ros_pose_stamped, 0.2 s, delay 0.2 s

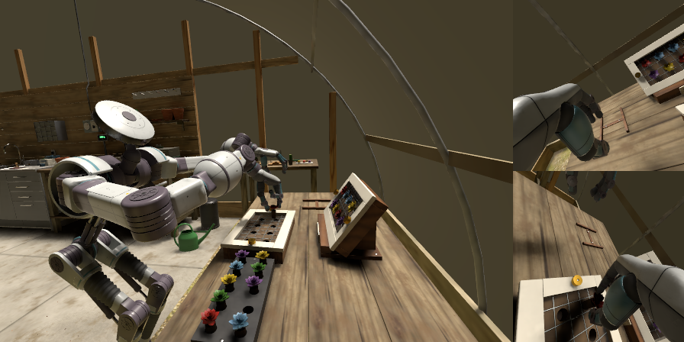R 786 66 107, 17 -18 -97, 74 67 0, 21, tips 22 29 153, 22 88 155, 8 54 86. L 774 332 197, 34 5 -94, -93 -16 -34, 50, tips 21 -23 154, 33 -93 154, 9 -93 154. Base. Camera 950 -925 445, -22 96 -18, 98 21 -6
right_pose: {position: {x: 0.7865, y: 0.0655, z: 0.1068}, orientation: {x: 0.405, y: 0.906, z: -0.049, w: 0.113}}
right_gripper: {position: 0.0215}
right_thumb: {thumb_x: 0.0219, thumb_y: 0.0290, thumb_z: 0.1530}
right_index: {index_x: 0.0224, index_y: 0.0877, index_z: 0.1549}
right_middle: {middle_x: 0.0084, middle_y: 0.0540, middle_z: 0.0857}
left_pose: {position: {x: 0.7744, y: 0.3321, z: 0.1967}, orientation: {x: -0.754, y: 0.634, z: -0.113, w: 0.131}}
left_gripper: {position: 0.0501}
left_thumb: {thumb_x: 0.0209, thumb_y: -0.0228, thumb_z: 0.1535}
left_index: {index_x: 0.0334, index_y: -0.0934, index_z: 0.1544}
left_middle: {middle_x: 0.0091, middle_y: -0.0931, middle_z: 0.1545}
base: {forward: 0.0000, left: 0.0000, turn_left: 0.000}

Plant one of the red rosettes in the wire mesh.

right_pose: {position: {x: 0.7961, y: 0.0618, z: 0.1057}, orientation: {x: 0.401, y: 0.908, z: -0.053, w: 0.114}}
right_gripper: {position: 0.0066}
right_thumb: {thumb_x: 0.0218, thumb_y: 0.0316, thumb_z: 0.1527}
right_index: {index_x: 0.0230, index_y: 0.0844, index_z: 0.1540}
right_middle: {middle_x: 0.0083, middle_y: 0.0541, middle_z: 0.0860}
left_pose: {position: {x: 0.7744, y: 0.3319, z: 0.1967}, orientation: {x: -0.754, y: 0.634, z: -0.112, w: 0.131}}
left_gripper: {position: 0.0503}
left_thumb: {thumb_x: 0.0211, thumb_y: -0.0226, thumb_z: 0.1536}
left_index: {index_x: 0.0333, index_y: -0.0935, index_z: 0.1543}
left_middle: {middle_x: 0.0090, middle_y: -0.0937, middle_z: 0.1544}
